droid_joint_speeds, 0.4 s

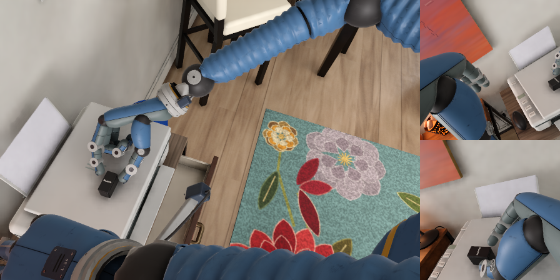R joints 83 33 66 70 -15 -8 -12, 871 -83 906, -1 77 -64, 100 1 0, 18, tips 27 45 197, 28 108 199, 11 70 117, -18 65 105. L joints 145 -12 1 100 18 -8 -6, 770 166 1112, 0 0 -100, -100 0 0, 154, tips 26 17 196, 37 -167 198, 7 -168 200, -22 -169 194. Torso joints 325. Camera 612 220 1701, 6 -51 -86, -95 -29 11

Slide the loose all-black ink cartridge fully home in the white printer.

[-0.03, -0.02, 0.02, -0.02, 0.00, 0.01, -0.01, 0.84, 0.000, -0.015, 0.003, -0.001, 0.010, 0.003, 0.000, 0.002, 0.004, 0.000, 0.000, 0.004, 0.00, 0.00, 0.00, 0.00, 0.00, 0.00, 0.00, 0.00, 0.000, 0.000, 0.000, 0.000, 0.000, 0.000, 0.000, 0.000, 0.000, 0.000, 0.000, 0.000, 0.000]
